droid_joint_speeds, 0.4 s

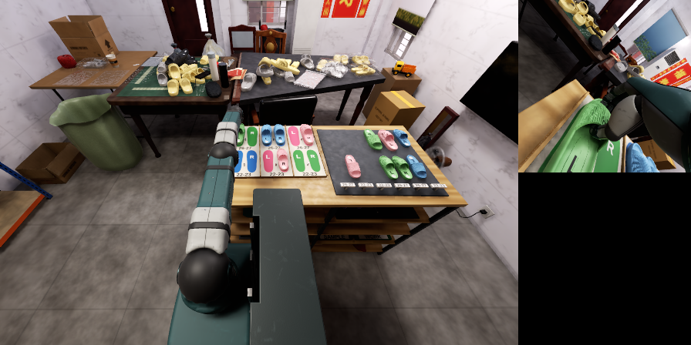R joints 90 80 26 27 -7, 66 -841 62, -8 -19 -98, 9 -98 18, 40, tips 14 18 124, 21 72 126, 4 72 126. Torso joints 599. Base. Head -90 50. Camera -60 95 746, 0 -64 -77, -100 0 0

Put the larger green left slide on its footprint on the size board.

[0.00, 0.05, -0.05, 0.00, 0.00, 0.74, 0.000, 0.000, 0.000, 0.000, 0.000, 0.000, 0.000, 0.000, 0.000, 0.000, 0.000, 0.000, 0.000, 0.00, 0.00]
